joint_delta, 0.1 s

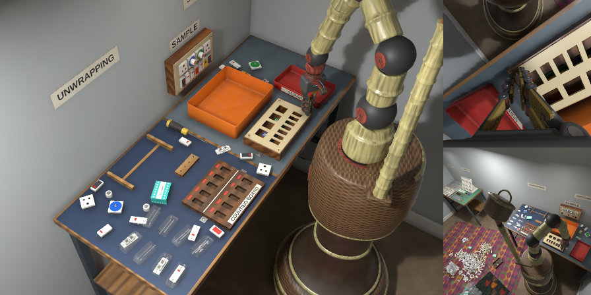R joints 51 -1 46 117 -1 18 1, 249 -278 65, -1 0 -100, 79 62 -1, 7. Torso joints 257. Base. Camera 248 1228 1474, 16 -64 -75, -97 -24 0

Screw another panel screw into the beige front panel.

R508498501500516500782493 B500500500
